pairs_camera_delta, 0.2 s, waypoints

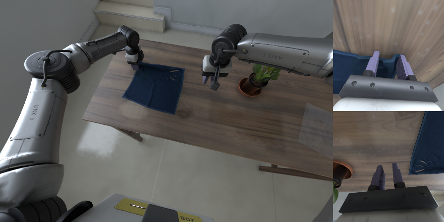R 184 -139 511, 0 36 93, -100 -7 3, 22. L -171 -272 700, 0 36 93, 21 -91 35, 44. Base. Camera 568, 0 -36 -93

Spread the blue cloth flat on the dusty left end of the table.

R: position x=+1 y=+0 z=+0 rotation rx=+0.2 ry=+0.0 rz=-0.1 | L: position x=+2 y=-9 z=+5 rotation rx=+0.4 ry=-0.3 rz=+0.0 grip=+29 | base forward=+0 left=+0 turn_left=+0.0
